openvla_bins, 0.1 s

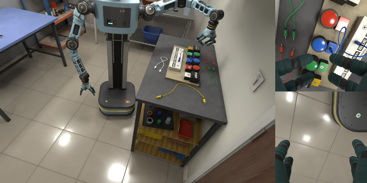R -503 16 1542, -9 69 72, 99 2 11, 112, tips 19 -66 131, 19 66 131, -19 66 131, -19 -66 131. L 505 -353 1174, -9 69 72, -99 -3 -10, 24, tips 19 20 109, 19 -20 109, -19 -20 109, -19 20 109. Base. Camera 1612, 9 -69 -72

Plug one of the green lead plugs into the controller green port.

128 128 128 128 128 128 255 128 128 128 128 128 128 128 128 128 128 128 128 128 128 128 128 128 128 55 128 128 128 128 128 128 128 128 128 128 128 128 116 137 124
